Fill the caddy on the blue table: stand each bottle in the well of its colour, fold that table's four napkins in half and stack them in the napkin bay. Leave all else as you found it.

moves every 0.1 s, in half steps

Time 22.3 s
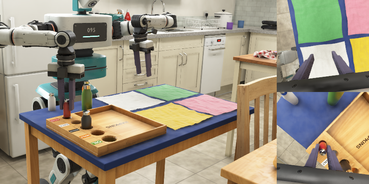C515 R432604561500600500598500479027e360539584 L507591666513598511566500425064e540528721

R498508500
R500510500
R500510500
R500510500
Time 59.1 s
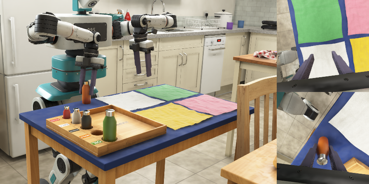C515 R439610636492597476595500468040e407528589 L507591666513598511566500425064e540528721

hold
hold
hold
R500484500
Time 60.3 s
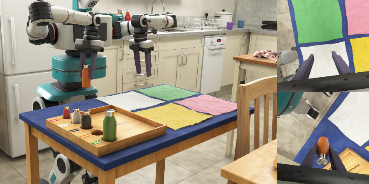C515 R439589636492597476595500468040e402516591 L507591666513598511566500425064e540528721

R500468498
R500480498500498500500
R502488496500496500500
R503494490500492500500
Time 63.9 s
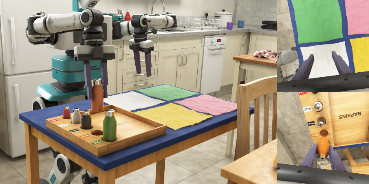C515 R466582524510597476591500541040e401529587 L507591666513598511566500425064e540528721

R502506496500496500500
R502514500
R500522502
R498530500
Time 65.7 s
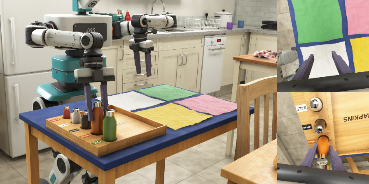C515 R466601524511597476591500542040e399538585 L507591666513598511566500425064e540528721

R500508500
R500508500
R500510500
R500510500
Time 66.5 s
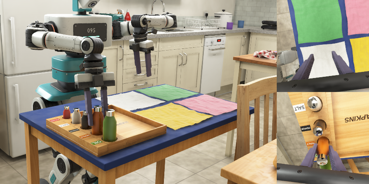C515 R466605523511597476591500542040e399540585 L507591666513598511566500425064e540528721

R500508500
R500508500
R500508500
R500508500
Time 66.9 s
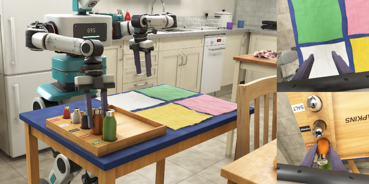C515 R466607523511597476591500542040e399541585 L507591666513598511566500425064e540528721

R500508500
R500508500
R500508500
hold
R500500500
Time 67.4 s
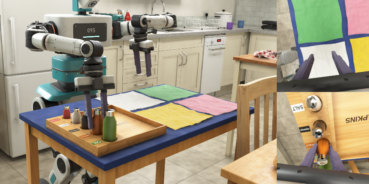C515 R466608523511597476591500542040e399541585 L507591666513598511566500425064e540528721

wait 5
R500502500500500500521
hold
hold
hold
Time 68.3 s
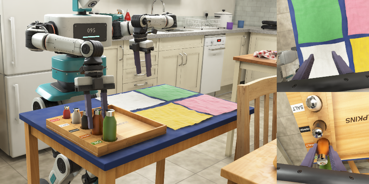C515 R466608523511597476591500542041e399541585 L507591666513598511566500425064e540528721

hold
hold
hold
hold
R500484500 L500500500500500500497
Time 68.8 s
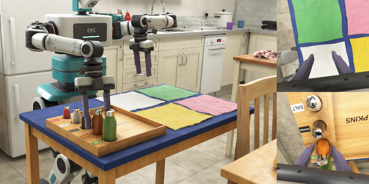C515 R466608523510597476591500542061e399541585 L507591666513598511566500425064e540528721

R500470500
R500464500
R500462500
R500460500
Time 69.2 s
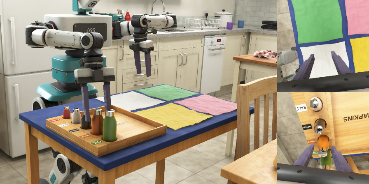C515 R466600523511597476591500542061e399538585 L507591666513598511566500425061e540528721

R500458500
R500458500e504476502
R500460502e504474502
R500464500
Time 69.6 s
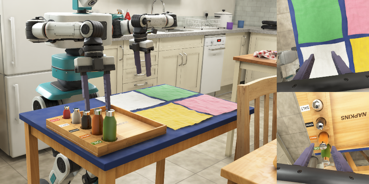C515 R466590524511597476591500542061e400533585 L507591666513598512566500425061e540527721

R500472500
R500480500502502500500
R500488502502504500500
R501496508504510500500
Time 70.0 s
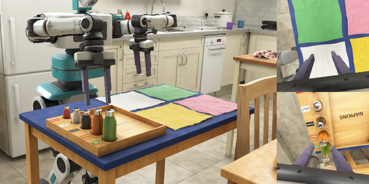C515 R466587524510597477592500540061e401531586 L507591666513598511566500425061e540527721

R501502514508516497500
R500502522510518497500
R501504532510520499500
R501504542510520499500
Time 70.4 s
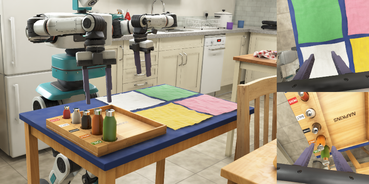C515 R466587530509598483596496526061e401530586 L507591666513598511566500425061e540527721

R504504550510520497500
R503506558510520497500
R503506566510520499500
R504508574510520499500
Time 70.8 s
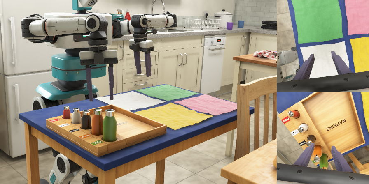C515 R467588543508599488599493511061e396531585 L507591666513598511566500425061e540527721

R505508582512520497500
R503510586512522497500
R505510590512522497500
R508510596512520497500
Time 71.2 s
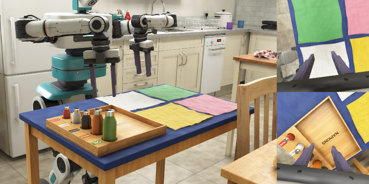C515 R468591563509599494599491494061e390532583 L507591666513598511566500425061e540527721

R508510598512522499500
R508510602512522499500
R506512602514522497500
R506514602514522497500e500498500
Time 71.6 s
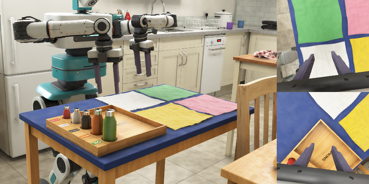C515 R470593585511599501597490477061e388533583 L507591666513598511566500425061e540527721

R506514600512522499500e506496502 L500502500498500502500
R508512598512520499500e510504501 L500504500
R508514596512520497500 L500508500498500502500
R508514592512522497500 L500512500496500504500
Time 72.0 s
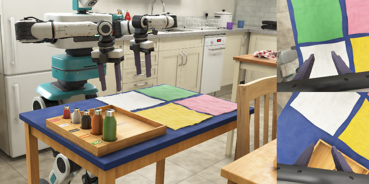C515 R472596606513599507592491461061e390533583 L507592666511599510566500425061e540528722

R507516588512522497500 L500516502496500504500
R507516580512520499500 L500520502496500504500
R506514574512520499500 L500522502
R506514568510520497500 L502524502498500502500
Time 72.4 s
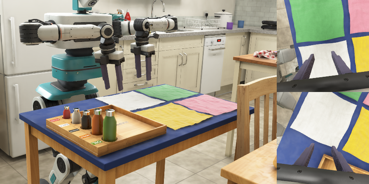C515 R473599622515598512585493448061e394535584 L507596666509599508566500425061e541531725

R505516560510520497500 L502526502496500504500
R504516552512520497500 L500526502
R504516544510520497500 L502526502496500502500
R503516534510518499500 L500526500496500502500
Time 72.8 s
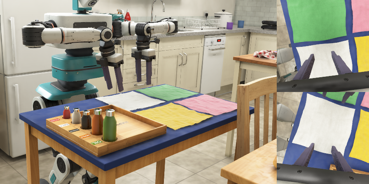C515 R474603635520597517575496434061e396538584 L508602667506600505566500425061e542534727

R504514526510516499500 L500524500498500504500
R503514516508516497500 L500524500498500504500
R501516508508514497500 L500522500
R500518502 L500522500498500500500
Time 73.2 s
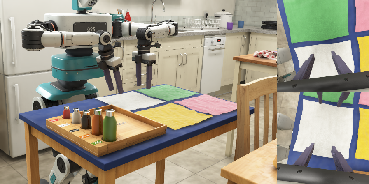C515 R475606638523595521567500426061e396541584 L508607667504600504566500425061e543538729

R500520500502502500500 L500524500
R500522500 L500524500
R502522500 L500522500
R500524500 L500522500
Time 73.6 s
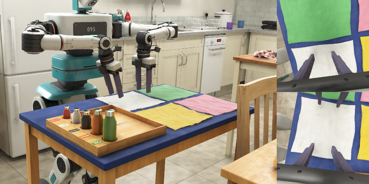C515 R475611638523595521567500425061e395543584 L508612667504600504566500425061e543540729

R500524500 L500522500e500506498
R500524500 L500522500e500502498
R500522500 L500520500
R500520500 L500520500
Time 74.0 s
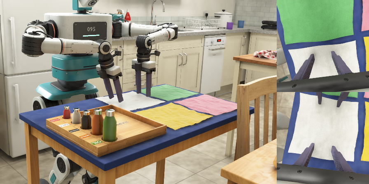C515 R475616638523595521567500425061e395546584 L508617667504600504566500425061e543541729

R500518500 L500518500
L500510500
R500504500
R500500500
hold
L500500500
R500502500 L500502500
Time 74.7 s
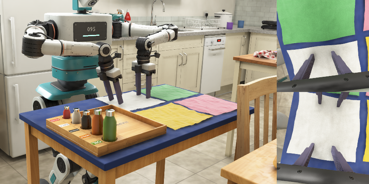C515 R475618638523595521567500425061e395547584 L508619667504600504566500425061e543543729

R500506500 L500504500
R500508500 L500504500
R500506500
R500506500 L500504500
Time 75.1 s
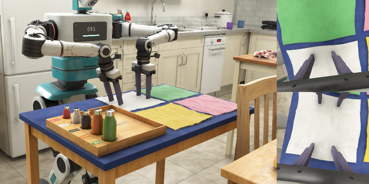C515 R475620638523595521567500425061e395548584 L508620667504600504566500425061e543543729

R500506500 L500506500
R500508500 L500506500
L500506500
L500506500
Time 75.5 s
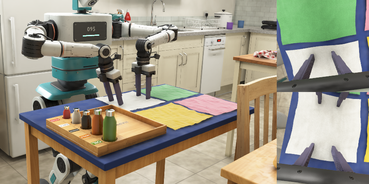C515 R475620638523595521567500425061e395548584 L507621667504600504566500425061e543544729

L500506500
hold
hold
R500506500500500500494 L500506500500500500494
hold
hold
L500504500
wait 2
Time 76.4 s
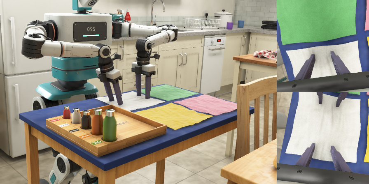C515 R475620638524595521567500425056e395548584 L507621667504600503566500425055e543544729

R500506500500500502494 L502504500500500500495
hold
L500506500
R498506500500500500500
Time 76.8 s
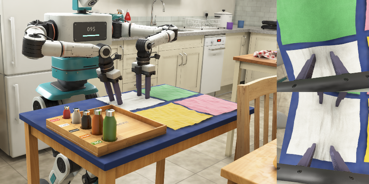C515 R475620638523595521567500425050e396548584 L507621667504600503566500425051e543544729

R498506500500500500495 L500506500500500500494
R500508500
hold
hold
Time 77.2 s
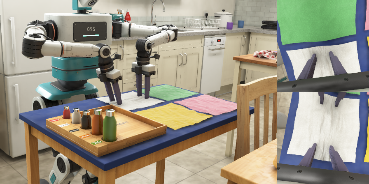C515 R475620638523595521567500425046e396548584 L507621667504600503566500425045e543544729

R500506498500500500494 L502506500500498500495
hold
hold
hold
R498508500500500502494 L502506502502500500494
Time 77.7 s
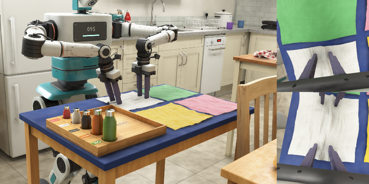C515 R475620638524595521567500426040e395548584 L507621667503600503567500425041e543544729

hold
R498506500
L500506502
R498506500500500500495 L500506502500500498495
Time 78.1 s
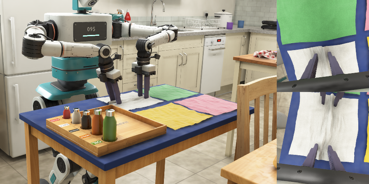C515 R475620638523595521567500426030e396548584 L507621667504600503567500425031e543544729

hold
R498508498
hold
R500508498500500502494 L502506502502500500494
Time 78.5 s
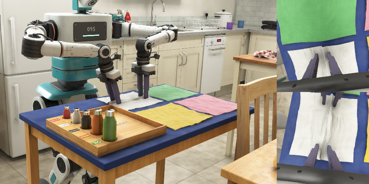C515 R475620638524595521567500426025e395549584 L507621667504600503567500425025e543544729

hold
L502506500
R498506500
R498506500498500502495 L502506500500500500495
hold
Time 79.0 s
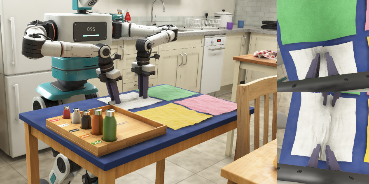C515 R475620638523595521567500426020e396548584 L507621667504600503566500425020e543544729

R498508500
hold
R498508500500500500494 L502504500500500500494
hold
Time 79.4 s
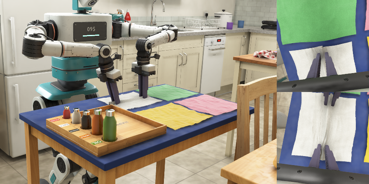C515 R475620638523595520567499426015e396548584 L507621667504600503566500425015e543544729

R500508498 L502506500
hold
R500506498500502502493 L502506500500500500493
hold
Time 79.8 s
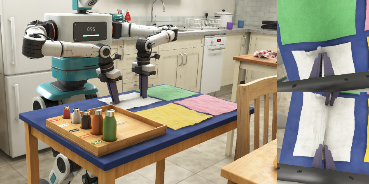C515 R475620638523595520566500425006e396548584 L507621667504600503566500425007e543544729

R498508500500500500503 L500506502
hold
R498508500500500502495
R498508498500500502500
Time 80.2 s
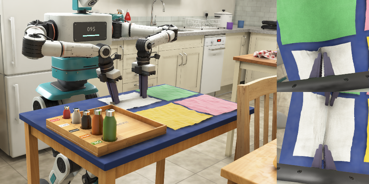C515 R475620638523595520567500425007e396548584 L507621667504600503566500425007e543544729

L500508502
R498508500 L500508502502500500500
L500506502
hold
R498506500
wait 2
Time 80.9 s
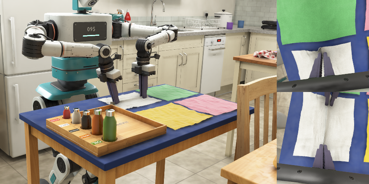C515 R475620638524595520567499425002e396548584 L507621667504600503566500425007e543544729

R498508500
hold
hold
hold
hold
R498506500
hold
R498508500
hold
hold
hold
R498506500
L500508502
R498508500
L500506502
hold
hold
R498506500
hold
R498508500
hold
hold
hold
R498506500
hold
R498508500
hold
hold
hold
R498506500
L500508502
R498508500
L500506502
hold
hold
R498506500
hold
R498508500
hold
hold
hold
R498506500
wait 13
L500500500
hold
L502502500500500500495
hold
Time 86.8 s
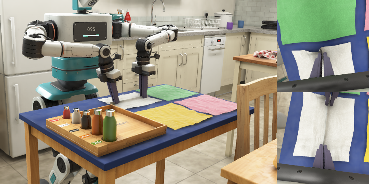C515 R475620638524595520567499425002e396549584 L508620667504600504566500425006e543544728

L500502500500500500508
hold
hold
hold
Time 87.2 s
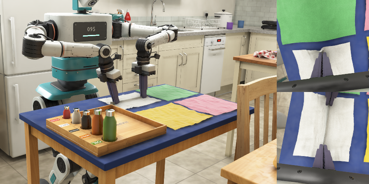C515 R475620638523595520567500425002e396549584 L507621667504600504566500425012e543544728

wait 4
L500500500500500500493
L500500500500500500493
L502500500500500500493
hold
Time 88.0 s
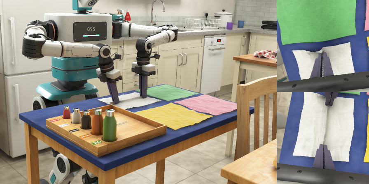C515 R475620638523595520567500425002e396549584 L508621667504600504566500425004e543544729

L500500498500500500495
hold
L500502500
hold
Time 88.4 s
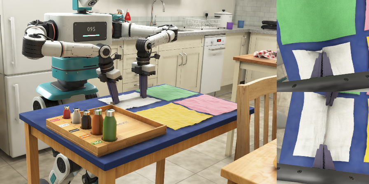C515 R475620638524595520567499425002e396549584 L507621667504600504566500425002e543544728

hold
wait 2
R498498500 L500494502
R498488500 L500488502
R500476500 L500480500
